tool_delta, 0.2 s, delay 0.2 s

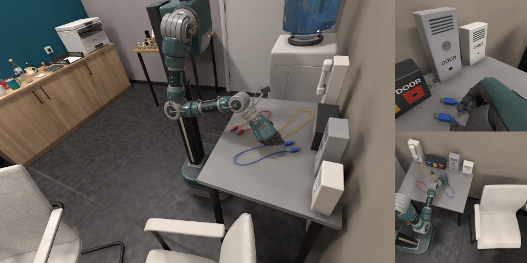R 238 578 573, 63 77 9, 10 3 -99, 10, tips 15 27 124, 16 61 124, 6 44 74, -10 40 65, -21 39 59. Base. Camera 624, -11 64 76, 99 17 0

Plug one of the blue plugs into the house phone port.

R507489506496501498503t500499500i500506501m500500501r500500500l500500500 B500500500
